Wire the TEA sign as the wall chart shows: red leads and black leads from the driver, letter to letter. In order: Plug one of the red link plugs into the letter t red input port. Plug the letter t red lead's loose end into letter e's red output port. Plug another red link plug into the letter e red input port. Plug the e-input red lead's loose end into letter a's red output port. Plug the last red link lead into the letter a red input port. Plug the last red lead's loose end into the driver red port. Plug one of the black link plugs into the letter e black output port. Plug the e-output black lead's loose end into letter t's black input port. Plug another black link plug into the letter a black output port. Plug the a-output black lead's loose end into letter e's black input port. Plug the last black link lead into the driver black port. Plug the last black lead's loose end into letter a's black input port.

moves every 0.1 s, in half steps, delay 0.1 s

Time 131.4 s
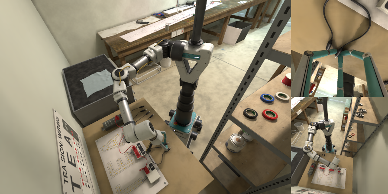C547 R508707340533593517455500589010t500485699i506508697m495507697e451621409

Rt500497500i502500500m498501500
Rt500492500i510503501m492503501
Rt500491501i513504502m490503502
Rt500492501i516504503m491502502
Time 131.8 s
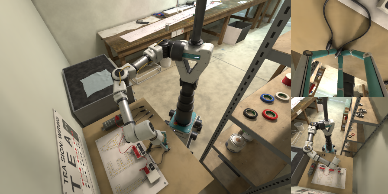C547 R508707340533593517455500589014t500482699i507508697m492509698e451621409

R501500503499500502500t500495501i516504504m495501501
R499498502498500506500t500499500i517504504m497500500
R501492503495500509500t500503500i518504504
R503482503490500517500t500505500i518505504m499500500
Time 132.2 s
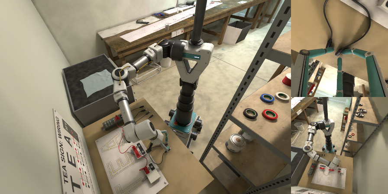C547 R509706341532593516455500589028t500474700i512509697m482511699e451620409

R507472505487500525500i516505504
R507464505484500533500i511504503e503436497
R509460503482500532500i498500501e509432493
R509468503486500527500i490497499e511442493
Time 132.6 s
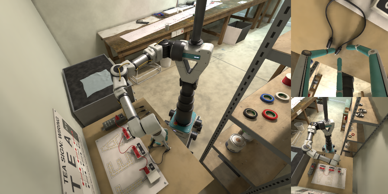C547 R508703341520598510455500589038t500479700i531514701m482511699e451613409

R508476503491500518500i489497498
hold
R502492501499500504500i497499499
hold
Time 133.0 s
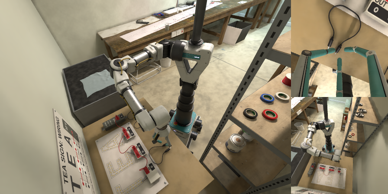C547 R508699340507600503455500589031t500479700i520511700m482511699e452605408

Ri499500500
hold
R504498501499500502500
R506500502495500507500
R508504503491498514500
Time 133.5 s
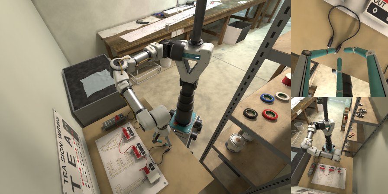C547 R508699341506600503455500589030t500479700i519511700m482511699e452604408

R512506502488498521500
R514510503485498529500
R516512503483498534500
R513514505482496534500
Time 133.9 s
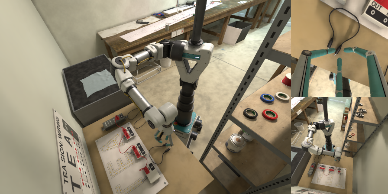C547 R509700340493600496454500589030t500479700i519511700m482511699e455601406

R511520504486498527500
R508526503490498516500
R504528501
R504522501499500504500
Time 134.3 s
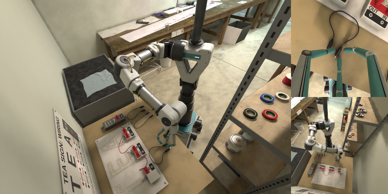C547 R509704340479597488453500588030t500479700i519511700m482511699e462597401

R501512503
hold
R502504501
Rt500503500i498499500m500500501
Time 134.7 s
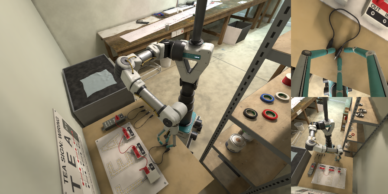C547 R509706340478597488453500588029t500479700i519511700m483510698e463598400

Rt500505500i496497500m502499501
R500502500t500505500i496497500
Rt500505500i496498500m501498501
Rt500505500i496498500m501498501
Rt500501500i495498500m502498501
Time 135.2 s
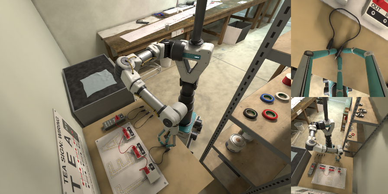C547 R509706340478597488453500588020t500484700i515508700m486509698e463598399

Rt500502499i498499499m499500500
Rt500507497i495496497m504496498
Rt500513495i491493495m510493496
Rt500514495i488491495m513491495
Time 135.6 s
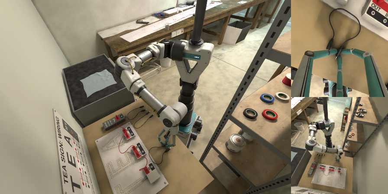C547 R509706340478597488453500588016t500486699i511508699m487508698e463598399

R502500501501500498500t500511497i493493497m509492497
R498498499507500487500t500509497i500495500m505492498
R495498496513500475500m504492498
R491500495518500466500m504491498
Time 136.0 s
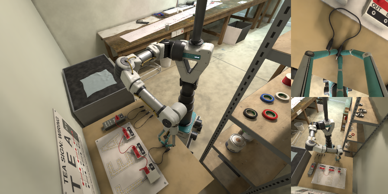C547 R509707340480597489453500588011t500487699i507506697m490509698e462599400

R491502495520500462500
R491502495520500461500t500510497i499494499m505491497
R491502495520500461500t500512496i498493498m507490496
R491504495520500461500t500513496i497492498m509489495
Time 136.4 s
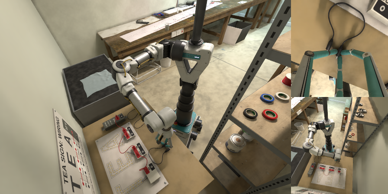C547 R509707340501600500453500588012t500487699i507506697m489508698e455607405

R491504495520498461500i497491498m510488495
R491504495522498461500m509488495
R491506495522500461500i498491499
R493508495522500461500i499491499m505490497
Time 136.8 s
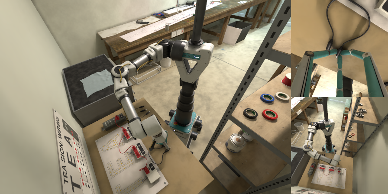C547 R508707340524596513453500588009t500486699i506506697m492506697e451617408

R493508495520500461500
R495510496520500461500i500490499
R495510496520500462500
R498508499515500476500
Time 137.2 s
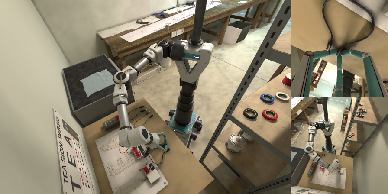C547 R508707340546585524453501588009t500486699i506506697m491505697e453627407

R502506501
hold
hold
R506504502500500500500t499514495i502489499m507495497
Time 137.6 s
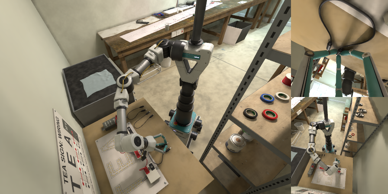C547 R508707340555578529453500588008t500486699i505506697m490502697e456632406

Rt499519493i500487498m509494496
R506502502t499520492i499485497m511492494
R506500502t499519493i499484497m511492494
R506496502498500506500t499517494i498484497
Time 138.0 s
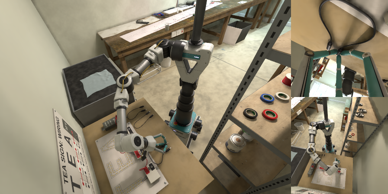C547 R508707340555578529453501588008t500487699i506506697m491503697e456632406

R505492504493500513500t499517494m511492495
R507484505484500526500e476450513
R507476505478500539500t499515495i498487497m507493496
R507466505472500549500t499512496i498491498m503495498
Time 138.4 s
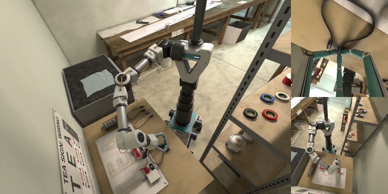C547 R508706340547585525453501588008t500488699i511504699m494503696e454628407

R506462506466500558500t499512496i491492496m501498499
R500464506463500563500t500505499i487500496m502500500
R490464503460500564500t500506499i487500497m506498499
R478468501460502564500t500495503i500506502m494503504
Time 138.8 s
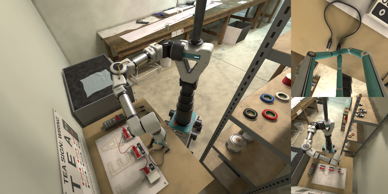C547 R506701339515599506453501588000t500495697i508500697m495503695e451611409

R481478500473502546500t500499503i499503502m496501504
Rt500500502i497502501m498500503
R496496501497500508500t500504501i497499501m502499501
Rt500504500i496498500m504498500
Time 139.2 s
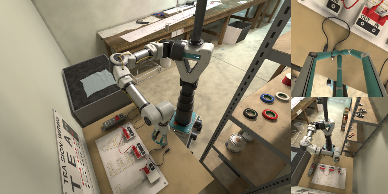C547 R501698338490599491453503588002t500494700i506504699m492505699e453597408

Ri496497500m504498500
R504496501m504497500
R502498501t500502499i497498499
Rt500499499i500500499m501499499
Rt500494499i505502499m496502499
Rt500491499i507504499m494504499
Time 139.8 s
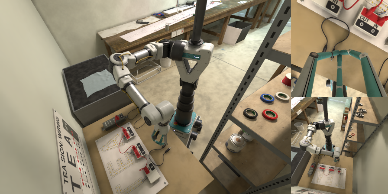C547 R501698338490599491453503588000t500494700i506504700m494503700e453597408

hold
Ri503502500
hold
Rm499500500
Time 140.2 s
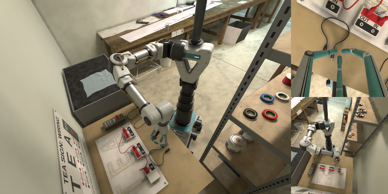C547 R501698338490599492453503588016t500485699i512507699m488507700e453597408

Rt500496500i504502500m496502500
R504496501
R504494501
R504490501t500496500i504502500m496502500
R504490499t500498500i502501500m498501500
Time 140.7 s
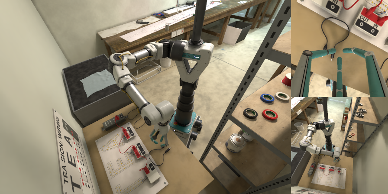C547 R501697338490599492453503588025t500481699i517510699m484509700e453597408

R508492496501500498500
R514498490503498497500t500501499i498499499m502499499
R524504481506496494500t500506498i491495497m509495497
R532508471510494491500t500501500i499499500m501499500
